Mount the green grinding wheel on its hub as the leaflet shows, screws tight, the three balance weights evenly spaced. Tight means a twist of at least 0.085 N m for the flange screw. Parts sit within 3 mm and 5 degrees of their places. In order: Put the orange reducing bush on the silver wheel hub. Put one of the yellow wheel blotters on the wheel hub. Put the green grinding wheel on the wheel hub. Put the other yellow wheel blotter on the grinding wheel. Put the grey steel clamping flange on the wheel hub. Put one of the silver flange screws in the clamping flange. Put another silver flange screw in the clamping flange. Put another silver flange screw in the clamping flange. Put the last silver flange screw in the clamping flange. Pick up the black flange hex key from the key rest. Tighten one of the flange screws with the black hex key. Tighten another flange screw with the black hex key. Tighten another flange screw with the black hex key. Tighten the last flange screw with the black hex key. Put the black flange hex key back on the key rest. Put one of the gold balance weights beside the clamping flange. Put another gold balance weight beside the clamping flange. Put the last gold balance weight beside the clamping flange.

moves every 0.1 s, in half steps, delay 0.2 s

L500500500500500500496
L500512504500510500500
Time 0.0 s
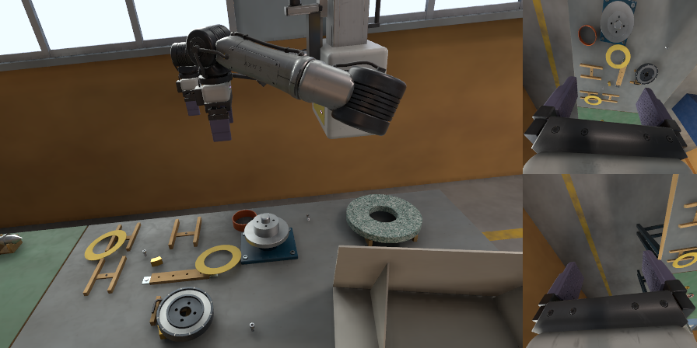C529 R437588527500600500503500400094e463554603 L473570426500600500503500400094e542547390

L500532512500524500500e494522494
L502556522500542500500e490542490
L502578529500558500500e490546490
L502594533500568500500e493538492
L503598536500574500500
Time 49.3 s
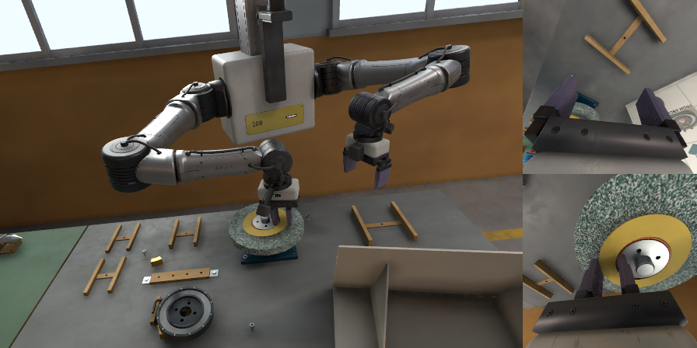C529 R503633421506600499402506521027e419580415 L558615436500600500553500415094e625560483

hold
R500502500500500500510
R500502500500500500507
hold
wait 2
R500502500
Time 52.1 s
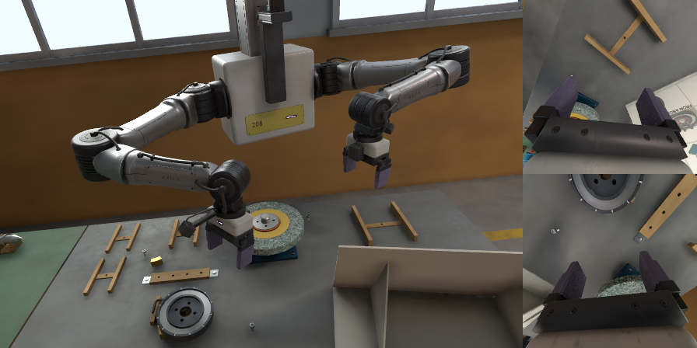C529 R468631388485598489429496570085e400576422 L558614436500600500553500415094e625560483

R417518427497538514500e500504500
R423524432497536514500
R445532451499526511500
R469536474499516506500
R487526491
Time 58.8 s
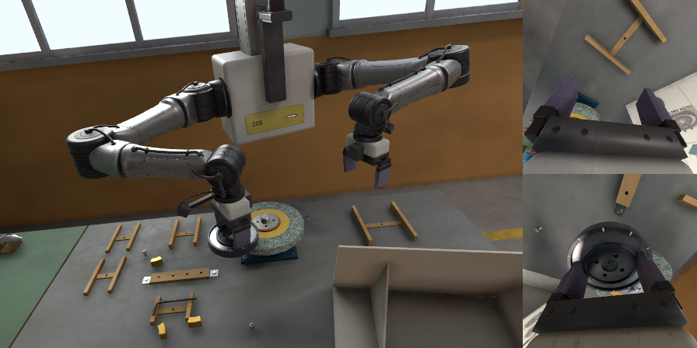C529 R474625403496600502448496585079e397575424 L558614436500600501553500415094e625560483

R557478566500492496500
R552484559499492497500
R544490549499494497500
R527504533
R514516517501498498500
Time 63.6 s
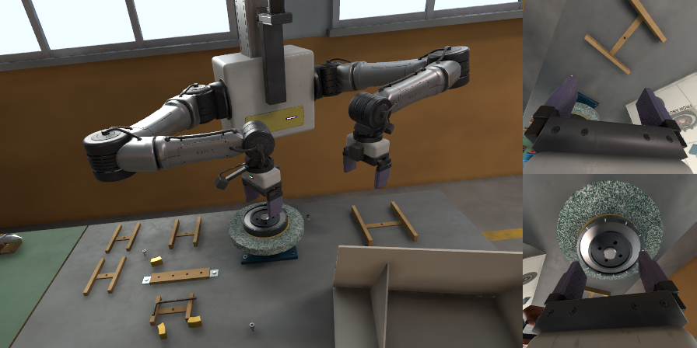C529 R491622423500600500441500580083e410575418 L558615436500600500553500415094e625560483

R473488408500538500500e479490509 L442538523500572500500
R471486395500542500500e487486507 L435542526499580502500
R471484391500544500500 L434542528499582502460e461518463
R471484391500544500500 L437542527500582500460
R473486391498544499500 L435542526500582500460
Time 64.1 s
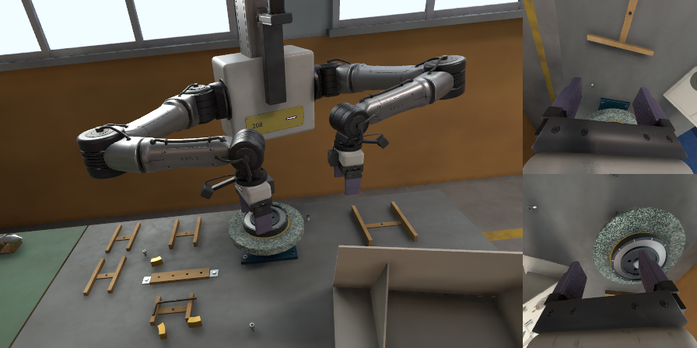C529 R486619404500600500465500594083e406573420 L546623441500600500501500400077e619566476

R472488393497544501500 L435544526500582500461
R473486400499540502500 L437544527500580500500
R479488418500532500500 L443544525500578500500
R486492442498524499500 L449544522502570501500
R494498469497514501500 L466542516502548501500
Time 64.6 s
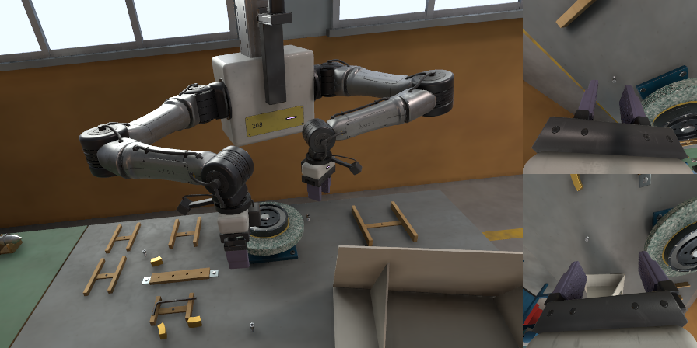C529 R478616375500600501504499600083e409572418 L529634448500600500432500427032e607572465

R499500490 L484538509500526500500e482520490
L496524503e493508496
hold
hold
L500500500
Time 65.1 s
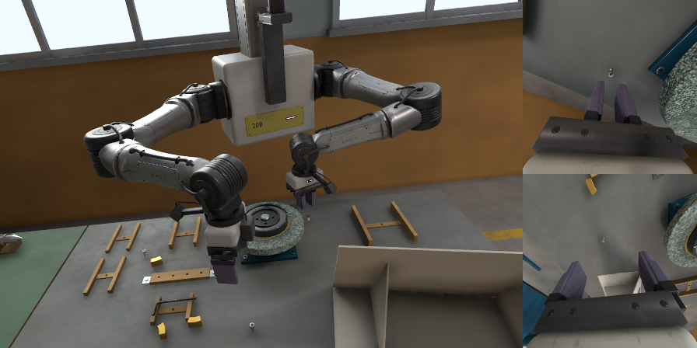C529 R477615368500600500515500599083e412572417 L521645452501600500409501458020e599578461

hold
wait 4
L501516498
L502530496
L501532498
L500524500
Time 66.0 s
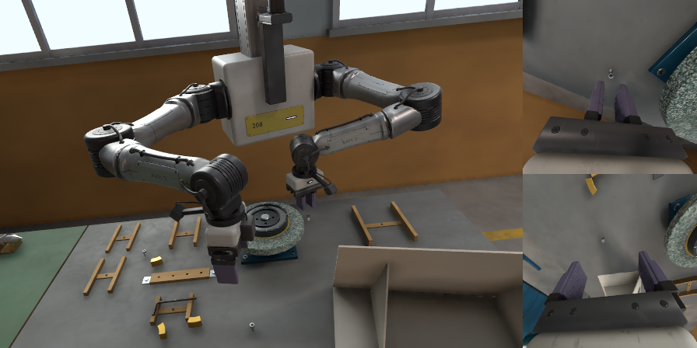C529 R477615368500600500515500599083e412572417 L521646452500600500409500458020e599579461

L500518500
L500512500
L500506500
hold
hold
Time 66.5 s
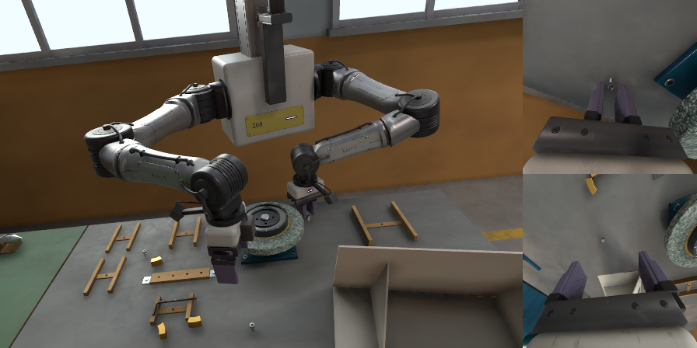C529 R477615368500600500515500599083e412572417 L521652451500600500409500458020e599583461

L500500500500500500480
hold
hold
hold
hold
hold
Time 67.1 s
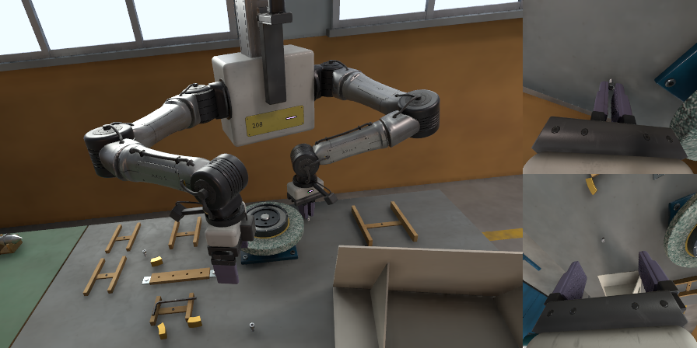C529 R477615368500600500515500599083e412572417 L521652451500600500409500458009e599583461

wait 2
L500484500
L500464500
L500438500
L497422496
L489414487500498500500
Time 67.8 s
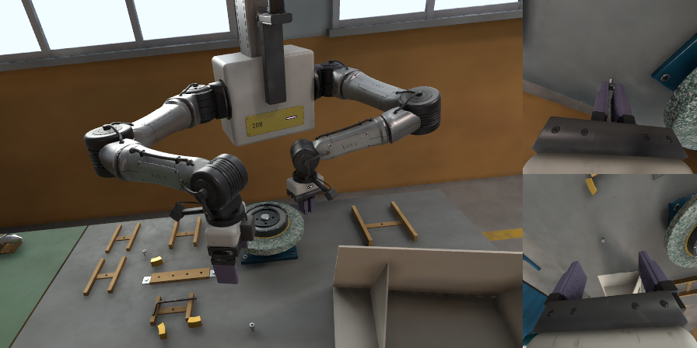C529 R477615368500600500515500599083e412572417 L521645452500600500409500458009e600579461

L477416476500496500500e483444493
L456430460500494500500e457452483
L441450445500492500500
L432470437500492500500
L429480434500492500500
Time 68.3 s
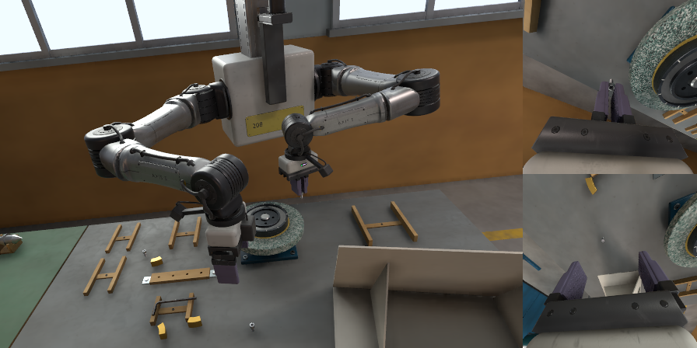C529 R477615368500600500515500599083e412572417 L515627445500600500411500455009e596568460

L431490434500492500500
L435496439499492502500
R500500500 L453512456499494502500
L473524474
L491522488
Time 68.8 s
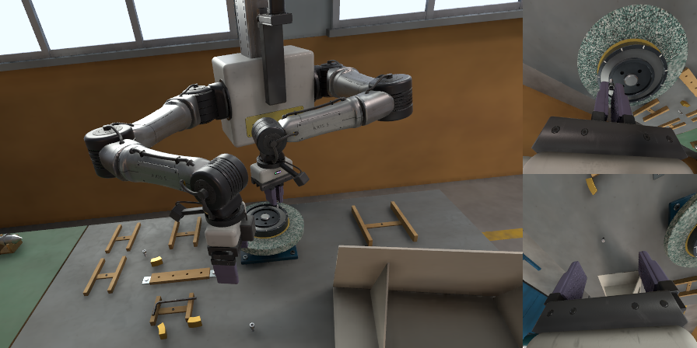C529 R476615367500600500515500599083e412572417 L497623428500600501414500448009e576568453

L499510497
L500502500498500499500
hold
L500500500
hold
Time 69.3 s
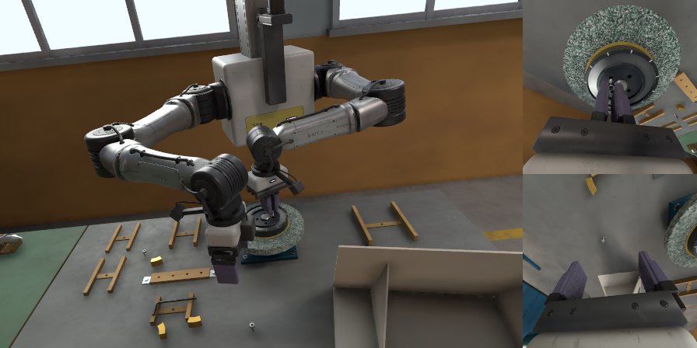C529 R477615367500600500515500599083e412572417 L495626426500600500415500447009e572570452

hold
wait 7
L500506500
L500510500e500498500
L500512500
L500510500
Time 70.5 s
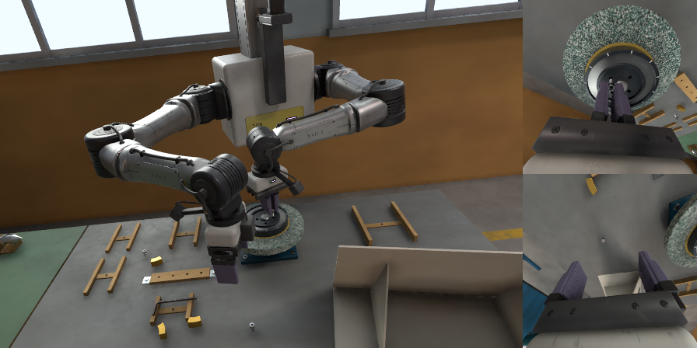C529 R477615367500600500515500599083e412572417 L495627426500600500415500448009e572570452

L501512503
L501512503
L500508500
hold
hold
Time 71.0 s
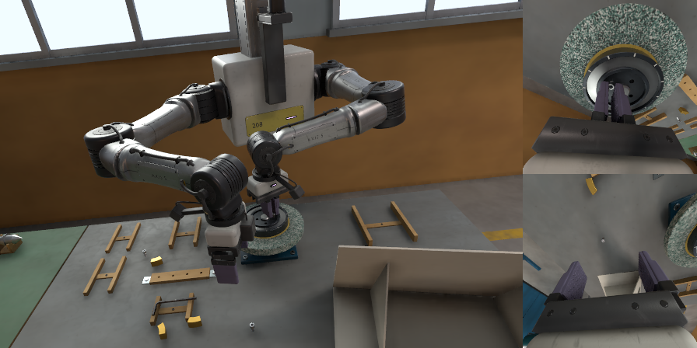C529 R477615367500600500515500599083e412572417 L495630426500600500415500448008e572571452

hold
L500502500500500500508
hold
hold
hold
L498492499
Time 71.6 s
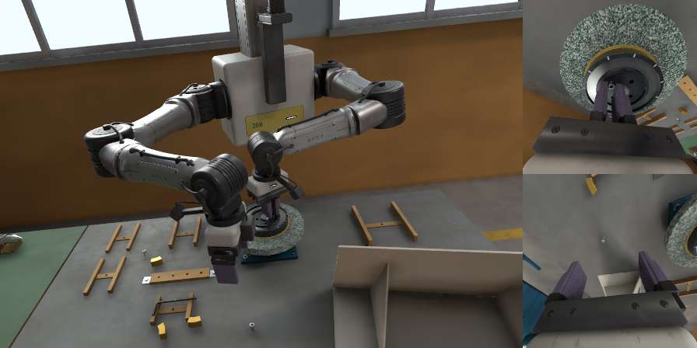C529 R477615368500600500515500599083e412572417 L495630426500600500415500448014e572571452

L498474499
L500458500
L502452501
L500462500
L500482500
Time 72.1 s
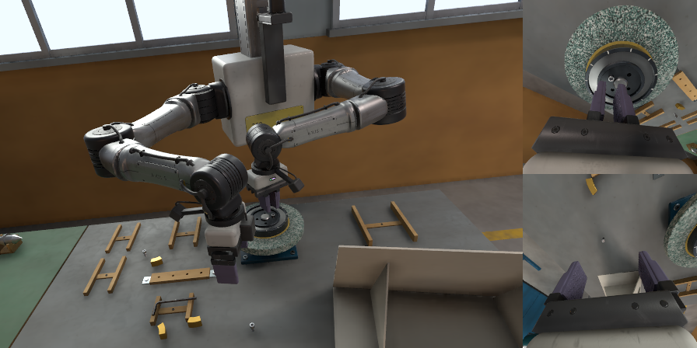C529 R477615367500600500515500599083e412572417 L495623426500600500415500448016e572568452

hold
hold
hold
R506518494500512500460 L517498507
R510538485500528500460 L536496513
R520564477501546498460 L562492520e564488517
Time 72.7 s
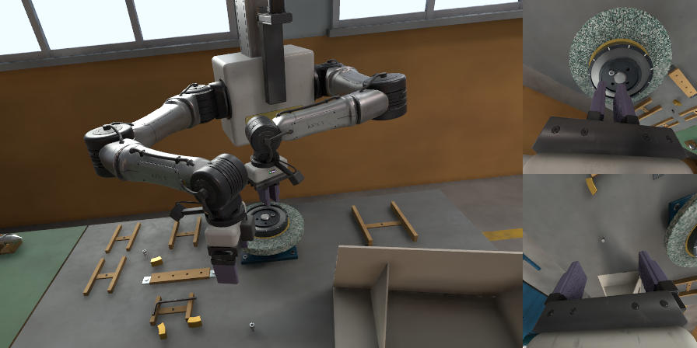C529 R477615367500600500516500599083e412572417 L495620427500600500415500448016e573566452

R525580468500560500500e537530486 L579490527e582484525
R526592466500568500460e546536487 L589490533e592486532
R524590470500566500460e545540488 L595490534e595490539
R516578479500548500460 L597490535e594492545
R509558489498528499466 L594488536e589490549
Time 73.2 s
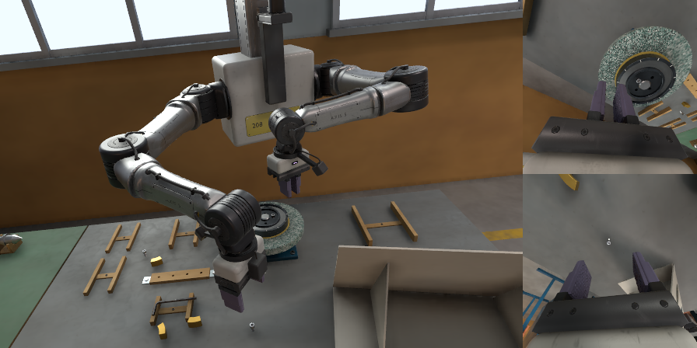C529 R481631361500600500556500583063e420579414 L511618432500600500415500448016e589564457

R502534496498512499500 L591488534
L584490530
R498502499 L566494525
L548494517
L525496509
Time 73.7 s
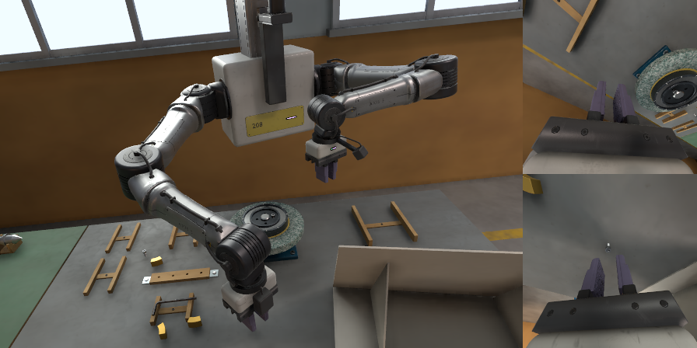C529 R484645358500600500574500567020e425585414 L538615442500600500415500448016e615562473

hold
R500500500
hold
hold
R500516500
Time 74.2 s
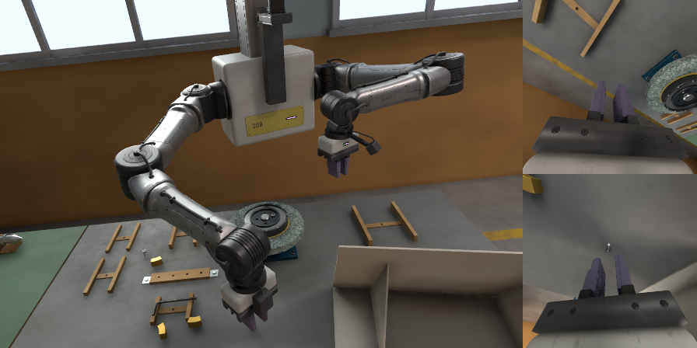C529 R484645358500600500574500567020e425585414 L542614444500600500415500448016e617562475

R498530499
R499532502
R500526500
R500518500
R500512500
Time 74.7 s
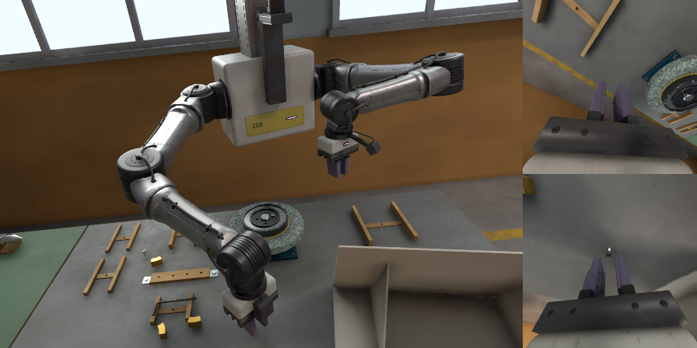C529 R483650358500600500574500567020e426588414 L542614444500600500415500448016e617562475

R500506500
hold
hold
R500500500500500500480
hold
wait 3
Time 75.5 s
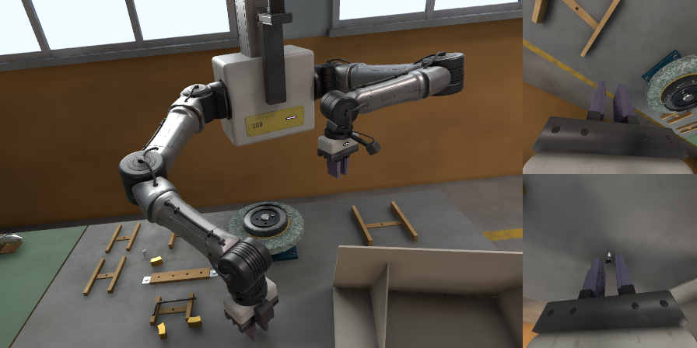C529 R483652358500600500574500567020e426589414 L542614444500600500415500448016e617562475

hold
hold
hold
hold
hold
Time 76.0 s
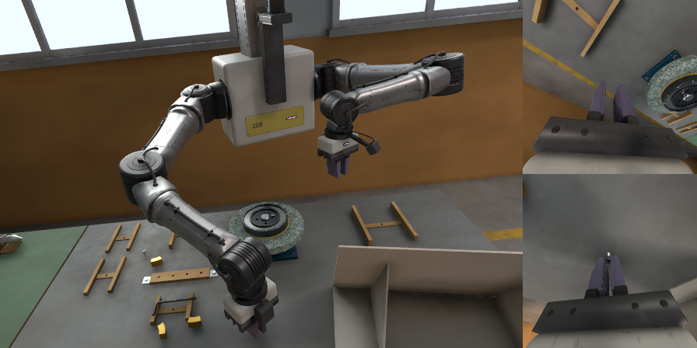C529 R483652358500600500574500567008e426589414 L542614444500600500415500448016e617562475

R500482500
R501460503
R502434513500494500500
R505424528500488500500e477458501
R510432556500482500500e465456506
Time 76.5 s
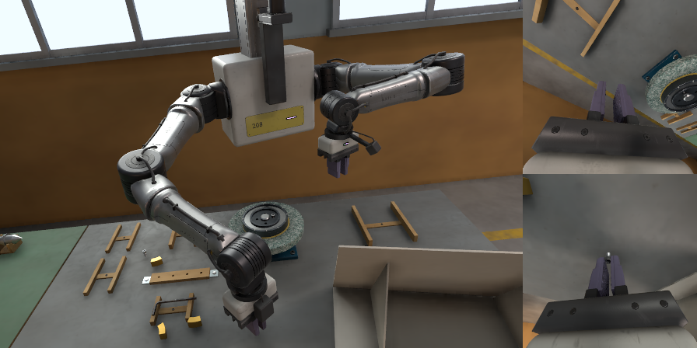C529 R484648358500600500574500567008e425588414 L542615444500600500415500448016e617562475

R516448582502476501500e460468510
R518462597502472501500
R519470602502470501500
R519472602503470499500
R519474602503470499500
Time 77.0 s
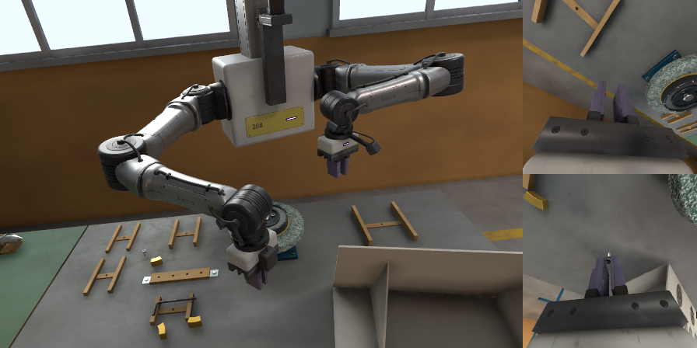C529 R487633374500600499561500579008e416579415 L542615444500600500415500448016e617563475

R518476604500472500500
R520476605500472500500e492486502
R521478603503472499500e500484500 Le500494500
R518484595503472499500
R513502571502480501500
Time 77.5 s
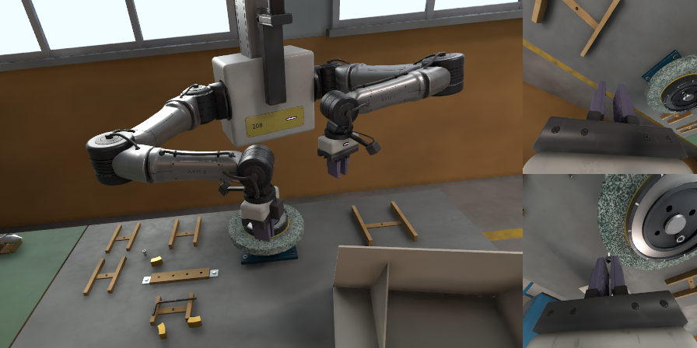C529 R491626402500600499538501592008e411576417 L542614444500600500415500447016e617562475

R510516544502488501500
R505518519
R502510505500498500500
hold
hold
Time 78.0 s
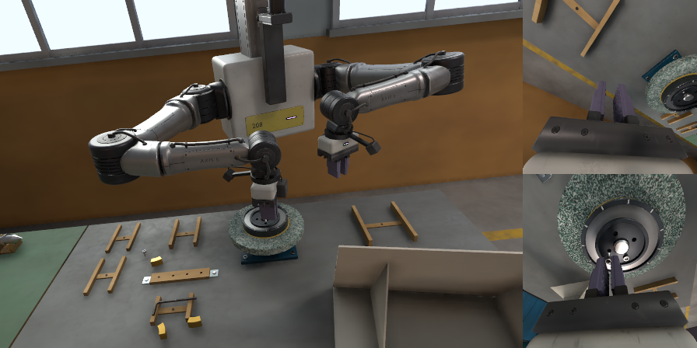C529 R495626417500600500523500597008e413576417 L542614444500600500415500448016e617562475

hold
hold
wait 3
R500504500
R500508500499500502500
R502510501
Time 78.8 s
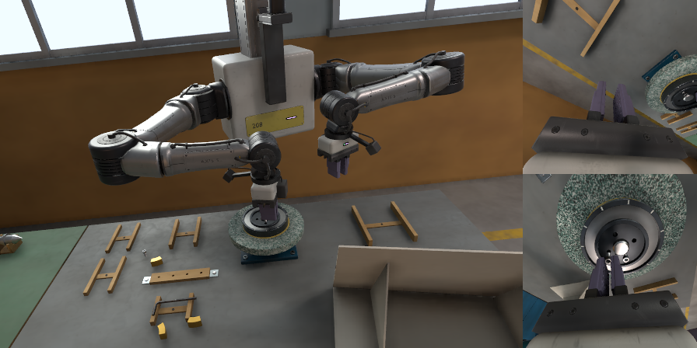C529 R494626417500600500523500597008e413576417 L542614444500600500415500448016e617562475

R502512501499500502500
R500512500
R500512500
R500508500
hold
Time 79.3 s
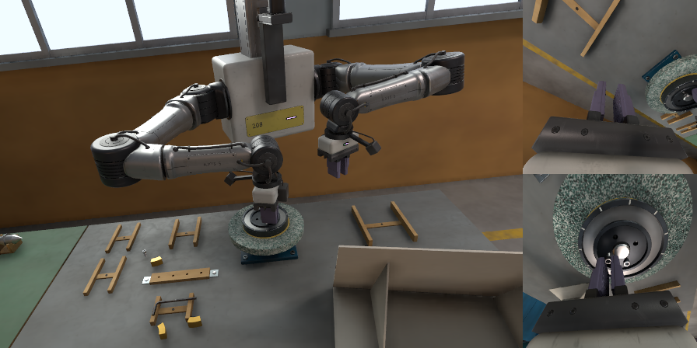C529 R495629418499600499523501597008e414577416 L542614444500600500415500448016e617562475

R500500500
hold
R500500500500500500510
R500500500500500500508
hold
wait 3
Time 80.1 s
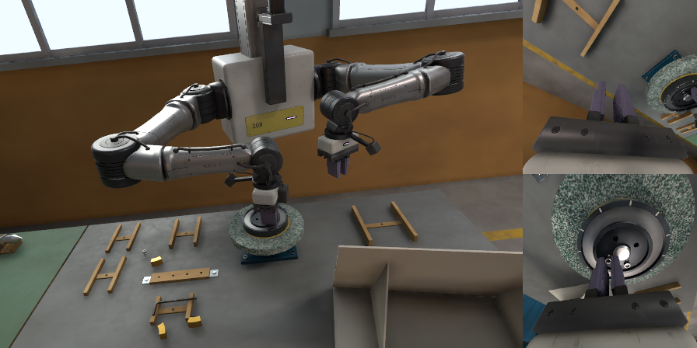C529 R495630418499600499523501597017e414578416 L542614444500600500415500448016e617562475

R500498500
R500480500
R500462500
R500454500
R500456500
R500472500
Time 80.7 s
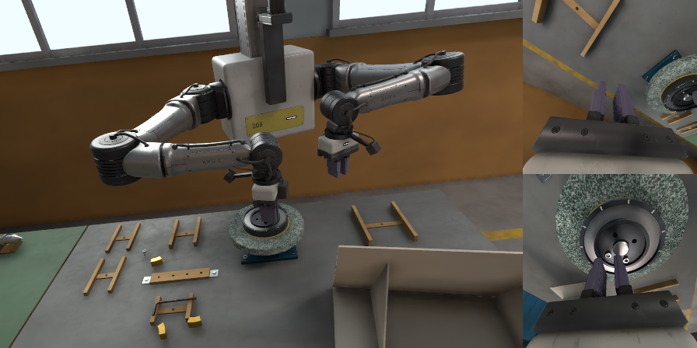C529 R495626418499600499523501597016e414576416 L542614444500600500415500448016e617562475

hold
hold
R480504503500514500504
R458508502500530500500e456496517
R430514502500548500500
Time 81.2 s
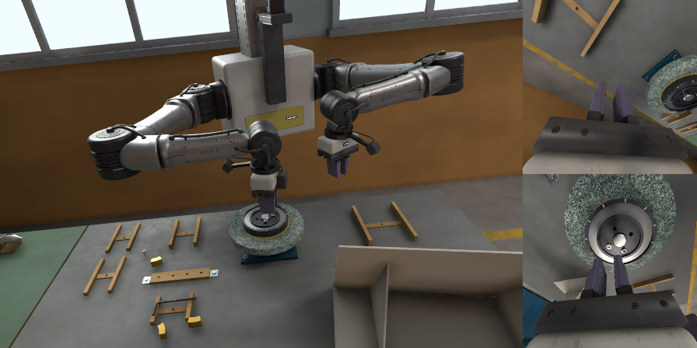C529 R495620418499600499523501597016e413573417 L542614444500600500415500448016e617562475

R413518504500560500500
R404522504500568500500
R400522504500572500500
R400522504501572498500
R399522506501572498500
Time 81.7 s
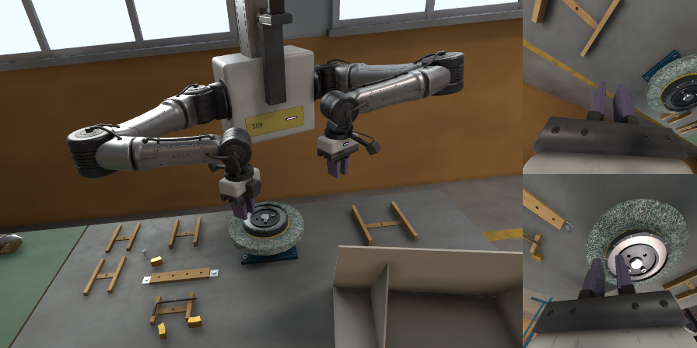C529 R476624418499600500563501578020e395575425 L542614444500600500415500448016e617562475

R399522506502572501500
R400520504502572501500
R400520504500572500500
R398520503499572502500
R400522504499572502500
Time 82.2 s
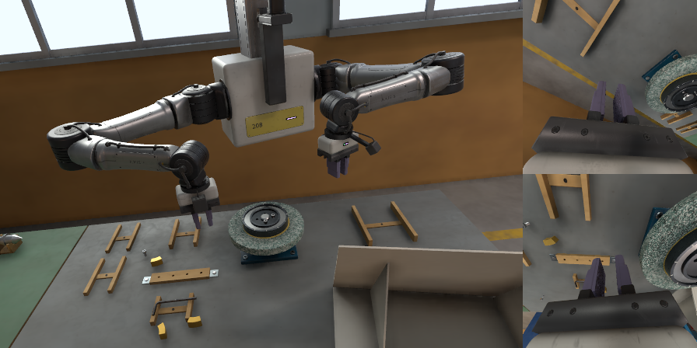C529 R449630420500600501598500521020e372578446 L542614444500600500415500448016e617562475

R400522504500572500500
R400522504500572500500
R398522503500572500500
R402524503499570502500
R411528504499564502500e480500565 Le500498500
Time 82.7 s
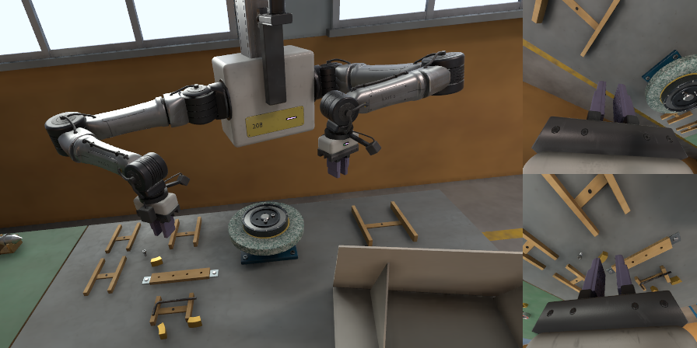C529 R422635420500600501590500456020e358578470 L542614444500600500415500448016e617562475

R439534503500546500500
R470536501500524500500
R488524500499510502500
R498510499
hold
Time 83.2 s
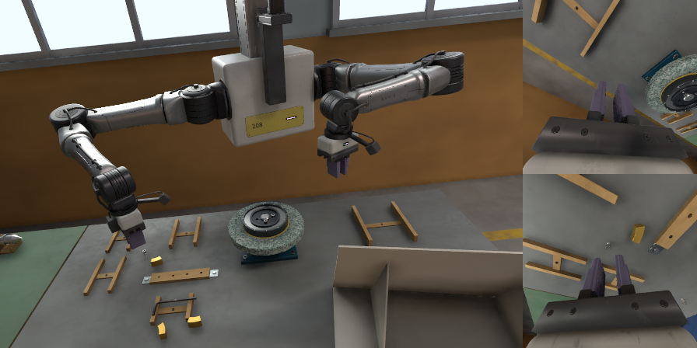C529 R403644421500600501558500419020e354578483 L542615444500600500415500448016e617562475

hold
hold
hold
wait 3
R502516501
R502530501
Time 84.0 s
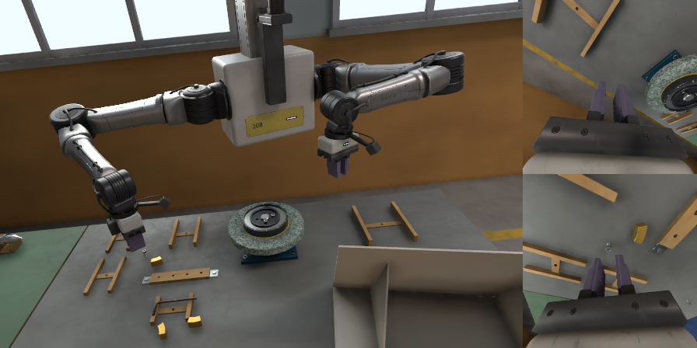C529 R403645421500600500558500418020e354578483 L542614444500600500415500448016e617562475

R502532501
R500524500
R500518500
R500512500
R500506500
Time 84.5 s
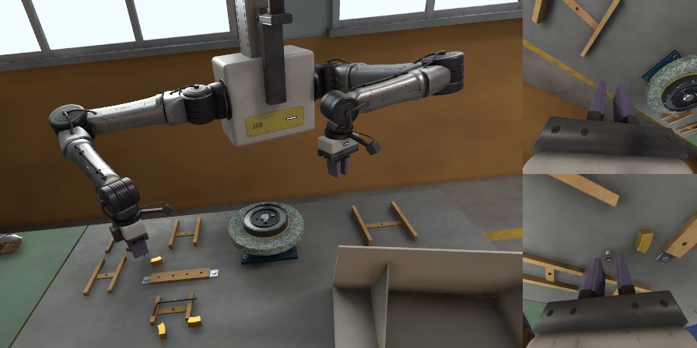C529 R403651421500600500558500418020e354578481 L542614444500600500415500448016e617562475

hold
hold
R500500500501500498480
hold
R500500500500500500500
R500500500
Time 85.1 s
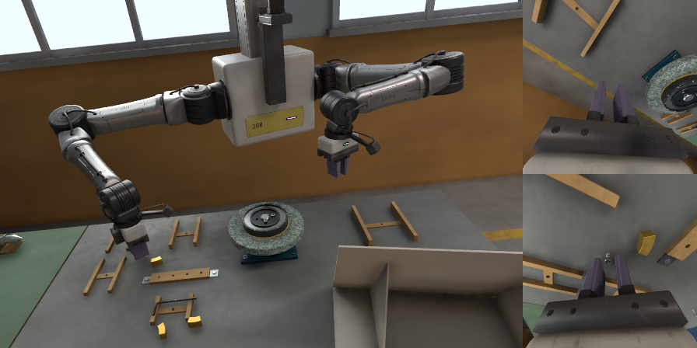C529 R403652421500600500558500418020e354578481 L542614444500600500415500448016e617562475

hold
hold
hold
hold
hold
hold
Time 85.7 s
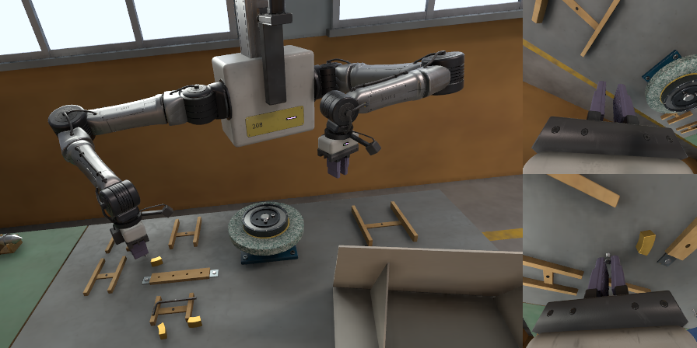C529 R403652421500600500558500418009e354578481 L542614444500600500415500448016e617562475

R500480500
R504458500500498500500
R530444499500490500500
R563440498500482500500
R591450497500476500500
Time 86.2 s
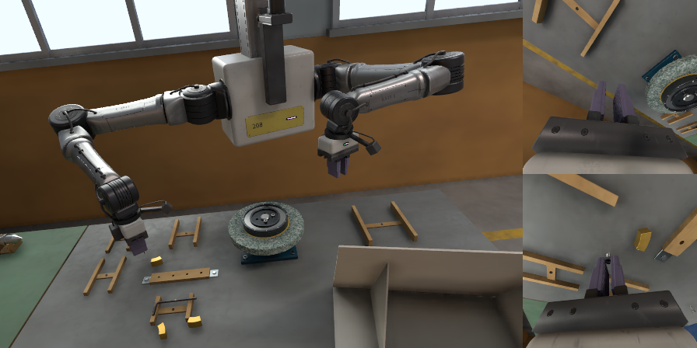C529 R404646421500600500559500419008e354577481 L542614444500600500415500448016e617562475

R604462498500474500500
R610470499500472500500
R610472499500472500500
R610474499501472498500e552498401
R611474497501474498500e562492400
